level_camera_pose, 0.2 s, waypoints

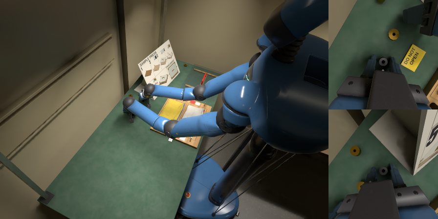R -59 1068 1013, -21 87 44, 90 0 44, 40. L -126 1070 874, 1 91 41, 100 0 -3, 40. Base. Camera 1069, 7 75 65, 100 -9 0
R485767503479587544590500544040 L469767469501591541600500497040 B500500500

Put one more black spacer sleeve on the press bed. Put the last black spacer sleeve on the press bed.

R485767503479588543590499545000 L469767469501591541600500498000
